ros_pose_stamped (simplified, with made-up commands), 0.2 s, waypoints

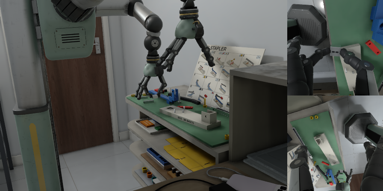R 419 -253 1053, 1 0 -100, -100 0 -1, 126, tips 0 -76 145, 23 99 132, 0 74 147, -23 103 129. L 396 109 872, -2 0 -100, 100 -2 -2, 19, tips 0 19 144, 23 -79 145, 0 -17 146, -23 -79 145. Base. Camera 30 -1125 1203, 24 94 -25, 96 -26 -6
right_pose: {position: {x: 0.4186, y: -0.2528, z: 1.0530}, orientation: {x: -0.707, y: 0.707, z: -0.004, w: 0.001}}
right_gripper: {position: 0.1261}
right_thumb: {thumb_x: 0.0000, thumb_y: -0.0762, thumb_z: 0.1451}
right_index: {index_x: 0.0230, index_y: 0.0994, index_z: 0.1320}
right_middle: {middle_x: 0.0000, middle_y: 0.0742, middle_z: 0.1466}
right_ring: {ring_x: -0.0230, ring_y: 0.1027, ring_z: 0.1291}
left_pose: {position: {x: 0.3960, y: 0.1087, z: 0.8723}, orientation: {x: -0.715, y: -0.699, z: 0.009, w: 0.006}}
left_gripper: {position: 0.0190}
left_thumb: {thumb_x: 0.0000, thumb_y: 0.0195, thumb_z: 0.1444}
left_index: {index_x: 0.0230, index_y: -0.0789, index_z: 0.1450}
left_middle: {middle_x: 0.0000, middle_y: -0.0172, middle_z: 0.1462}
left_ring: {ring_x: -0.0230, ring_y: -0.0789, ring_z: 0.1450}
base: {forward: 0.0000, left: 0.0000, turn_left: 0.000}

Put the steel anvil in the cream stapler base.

right_pose: {position: {x: 0.4185, y: -0.2533, z: 1.0526}, orientation: {x: -0.707, y: 0.707, z: -0.004, w: 0.001}}
right_thumb: {thumb_x: 0.0000, thumb_y: -0.0760, thumb_z: 0.1452}
right_index: {index_x: 0.0230, index_y: 0.1028, index_z: 0.1288}
right_middle: {middle_x: 0.0000, middle_y: 0.0736, middle_z: 0.1466}
right_ring: {ring_x: -0.0230, ring_y: 0.1024, ring_z: 0.1290}
left_pose: {position: {x: 0.4267, y: 0.0741, z: 0.8676}, orientation: {x: -0.635, y: -0.772, z: 0.009, w: 0.005}}
left_gripper: {position: 0.0044}
left_thumb: {thumb_x: 0.0000, thumb_y: 0.0110, thumb_z: 0.1417}
left_index: {index_x: 0.0230, index_y: -0.0785, index_z: 0.1451}
left_middle: {middle_x: 0.0000, middle_y: -0.0047, middle_z: 0.1421}
left_ring: {ring_x: -0.0230, ring_y: -0.0785, ring_z: 0.1451}
